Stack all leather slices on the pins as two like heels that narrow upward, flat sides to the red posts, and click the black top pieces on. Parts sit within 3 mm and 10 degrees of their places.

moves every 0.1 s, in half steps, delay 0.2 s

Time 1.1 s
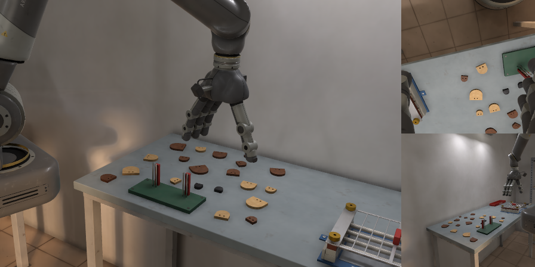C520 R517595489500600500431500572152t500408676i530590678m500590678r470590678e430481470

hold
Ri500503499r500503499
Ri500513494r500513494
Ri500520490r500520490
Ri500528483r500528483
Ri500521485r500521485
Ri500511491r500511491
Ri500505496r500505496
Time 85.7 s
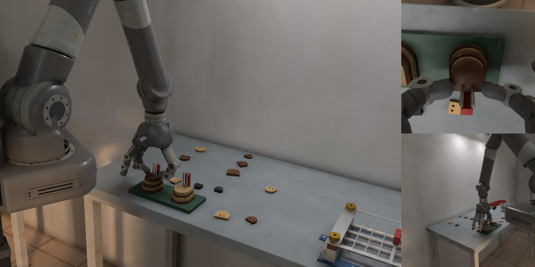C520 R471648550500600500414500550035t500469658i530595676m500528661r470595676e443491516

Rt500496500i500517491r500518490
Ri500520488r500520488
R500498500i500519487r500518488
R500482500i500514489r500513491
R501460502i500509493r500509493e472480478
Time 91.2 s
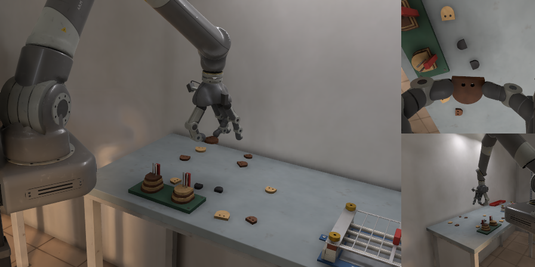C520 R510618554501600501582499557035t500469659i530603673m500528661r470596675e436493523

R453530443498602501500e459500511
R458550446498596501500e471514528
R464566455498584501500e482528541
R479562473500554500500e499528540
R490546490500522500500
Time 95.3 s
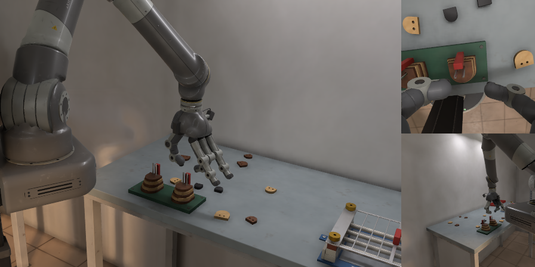C520 R499633532501600500572500430041t500467658i530619662m500531660r470621660e425498532

R568554448500600500500i500503497r500503497e570586556
R563558454500594500500i500503497e569588547
R547556465499566498500i500504496r500503497
R530546477501538497500r500503497
R514526488501516497500i500506495r500503497
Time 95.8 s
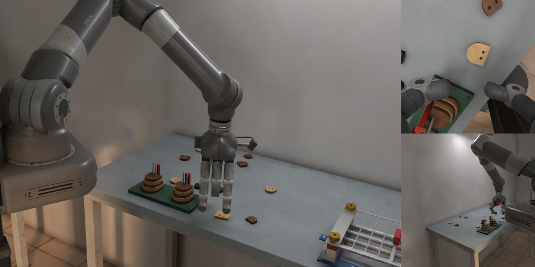C520 R518644519499600500487500401041t500467658i530616664m500531660r470620662e443519547

Rr500503497
Rr500503497
R500498500i500505496r500503497
Ri500505496r500504496
Ri500505496
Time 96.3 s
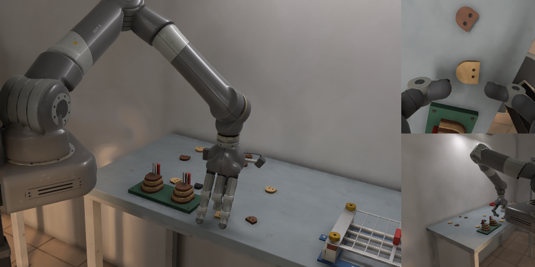C520 R522651515500600500470500405041t500467658i530618663m500531660r470617664e448526550

R500512500i500504496r500506495
R500536500i500503497
R501546502
R501538502r500505496
R500522500t500509500m500492500r500507494
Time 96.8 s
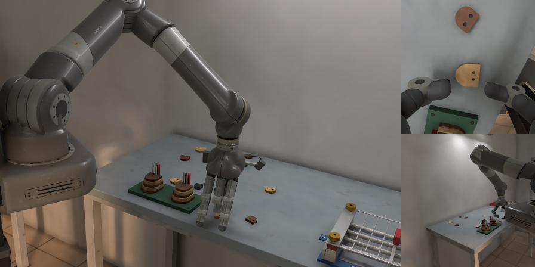C520 R522654515500600500470500405041t500467658i530623658m500531660r470617664e450528550

R500510500t500513500m500488500
Rm500488500
Rt500499499i500499501m500498499
R499502498t500499497i500496504m500495497r500498502
Rt500500497i500493506r500496503
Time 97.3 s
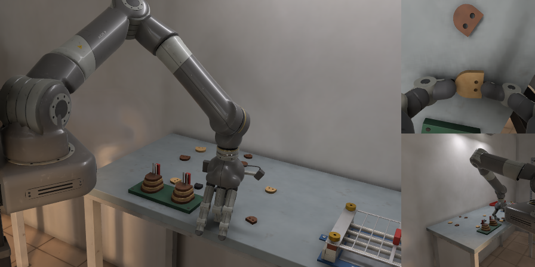C520 R523659515500600500470500405030t500473659i530625657m500526661r470624658e452531551

R500500500t500503498i500495504m500495498r500496504
Rt500504499r500497503
Rt500505498i500496503m500494498r500494504
R500490500500498500500i500493505m500493498r500496503
R500474500500494500500t500506498i500493505m500492497r500498502
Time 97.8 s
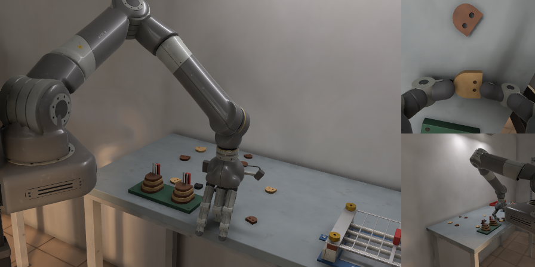C520 R523660515500600500470500405030t500471658i530618662m500525660r470621661e452532551

R500448500500474500500i500494504m500491497r500502498
R501422502500442500500t500507498i500494504m500490496r500502499
R502412503501422502500t500507497i500494504m500489495r500499501
R506416505501420502500t500508497i500494503m500488495r500495503e483426451
R513450508500430500500i500496502m500487494r500496503e495454465
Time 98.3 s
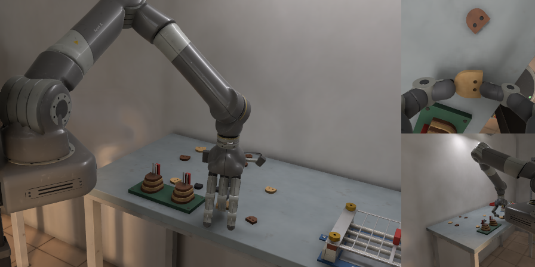C520 R523649516501600500493500400030t500472658i530610668m500525660r470614665e449521546

R517498515498440501500t500509496i500496502m500486494r500497502
R521542520498436501500i500496502r500495503
R519572516500422500500t500510495i500495503m500485493r500496502
R514578513500428500500i500495502m500484492r500496503
R507568507500454500500t500511495i500496502r500494503
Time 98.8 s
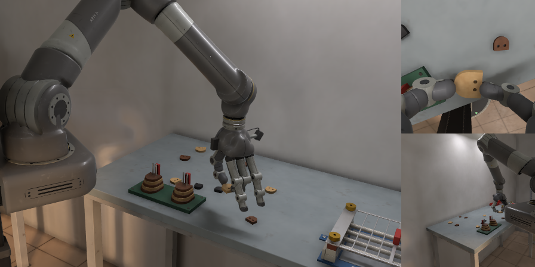C520 R526641519500600500558500418029t500472658i530602672m500525660r470609669e451511538

R503550505501478497500i500496502r500495503
R499532503496492491500r500499500
R498518501495500489500i500498501r500497501
R496514501496502491500
R499510498t500505498m500491497r500499501
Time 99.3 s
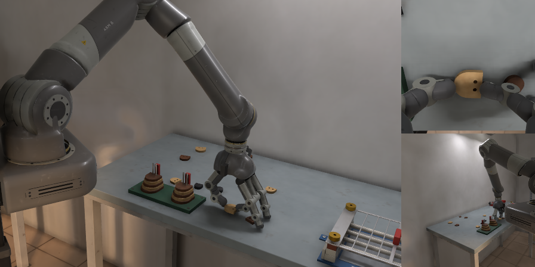C520 R529657521502600498585497447029t500472658i530596676m500525660r470602673e460517537

R500504500499500498500t500500499i500500501m500499500r500502499
Rt500498500i500499500m500502500
Rt500497500i500499500m500503500
Rt500495501i500500499m500505500
Rt500495500i500506497m500505500r500507496
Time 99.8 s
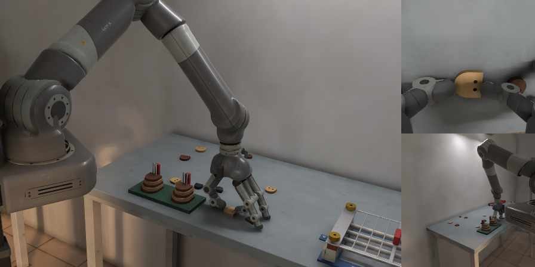C520 R528659521507600496584492447030t500472658i530597676m500525661r470602673e458518539

Ri500519489r500514491
Rr500516489
Ri500517489r500514489
Rt500500499i500512491r500510492
Rt500501500i500508493
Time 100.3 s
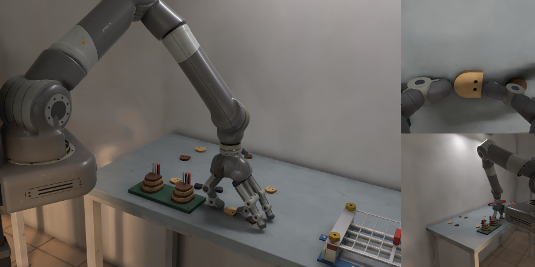C520 R528659521507600496584492447041t500467658i530611667m500531661r470614666e458518539

Ri500505496r500503497
hold
Rr500501499
hold
R500490500501502502500t500499500m500501499
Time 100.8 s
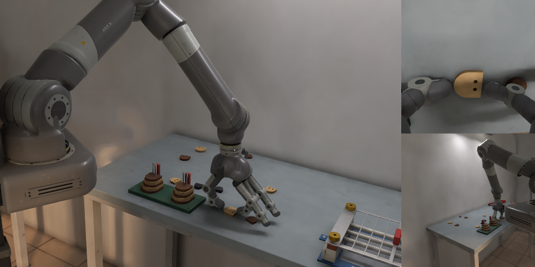C520 R528659521507600496584492447041t500467658i530625657m500531661r470623658e458518539

R502474499503504505500
R502466499506524508500m500501500e494494499
R502470496506558508500t500499500
R502476499506582505500
R500476500504592502500
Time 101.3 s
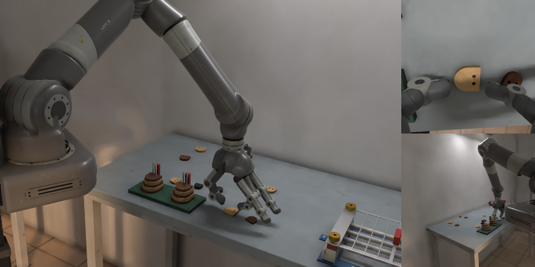C520 R528655521503600498580496440042t500467658i530625657m500532660r470624657e457517539

R501476497501592502500
R503478498500592500500
R506486498500592500500e478538535
R505500494498588501500
R505512494500576500500
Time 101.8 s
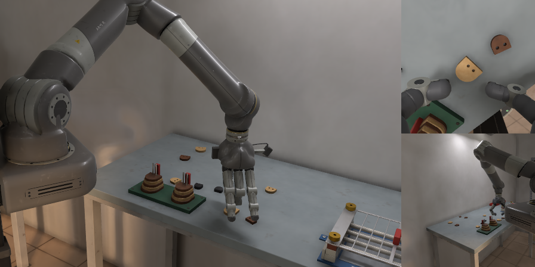C520 R529648520500600500507500400043t500466658i530625657m500532660r470624657e452522545

R505518497500558500500
R502516499500534500500
R500508500500512500500
hold
hold
